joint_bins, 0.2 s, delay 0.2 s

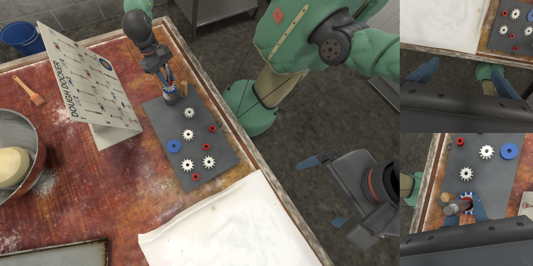R joints 103 29 -100 97 -54 67 -58, 737 72 151, -24 44 -86, 88 48 0, 25. L joints -2 116 17 102 118 -97 18, 605 605 379, 0 0 -100, 0 -100 0, 110. Torso joints 515. Camera 858 502 737, -22 -29 -93, -90 43 8

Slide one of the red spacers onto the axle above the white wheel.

128 128 128 128 128 128 128 45 128 128 128 128 128 128 128 255 128
